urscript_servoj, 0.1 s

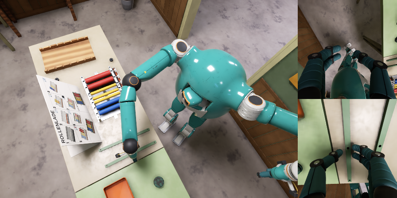R joints 103 32 -94 63 -76 74 -20, 572 -62 41, 0 0 -100, -34 -94 0, 22, tips 0 -20 145, 12 19 147, -12 19 146. L joints 112 124 -71 119 -60 110 -15, 254 448 310, 1 0 -100, 76 -65 1, 32, tips 0 25 145, 12 -24 147, -12 -24 147. Torso joints 468. Base. Camera 665 63 1147, -34 -24 -91, -69 73 7
servoj([1.8003, 0.5520, -1.6492, 1.0941, -1.3251, 1.2919, -0.3514]) # right
rq_move(210) # right
set_thumb([0.000, -0.020, 0.145]) # right
set_index([0.012, 0.019, 0.147]) # right
set_middle([-0.012, 0.019, 0.146]) # right
servoj([1.9479, 2.1666, -1.2328, 2.0807, -1.0555, 1.9184, -0.2681]) # left
rq_move(191) # left
set_thumb([0.000, 0.025, 0.145]) # left
set_index([0.012, -0.024, 0.147]) # left
set_middle([-0.012, -0.024, 0.147]) # left
set_torso([0.468])
set_base([0.000, 0.000, 0.0000])

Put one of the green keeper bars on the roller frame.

servoj([1.7737, 0.5397, -1.6575, 1.0841, -1.3398, 1.2672, -0.3526]) # right
set_thumb([0.000, 0.025, 0.146]) # left
